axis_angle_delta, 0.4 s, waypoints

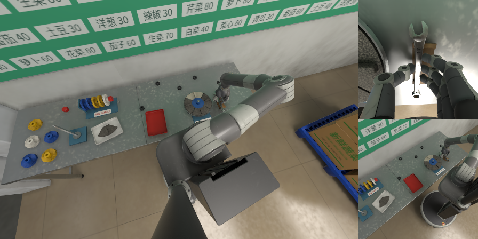R 394 -459 39, -2 -6 -100, -19 -98 6, 11, tips 0 -19 175, 30 16 178, 0 15 178, -30 15 177. Base. Camera -7 130 1029, 36 -17 -92, -44 -90 0

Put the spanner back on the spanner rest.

position: 0.1 0.0 -1.2; rotation: -0.65 -0.46 0.60 0.6; gripper: 0.0; thumb: 0.0 2.7 -1.2; index: 0.0 -1.6 -0.7; middle: 0.0 -1.7 -0.7; ring: 0.0 -1.5 -0.6
base: 0.0 0.0 0.0
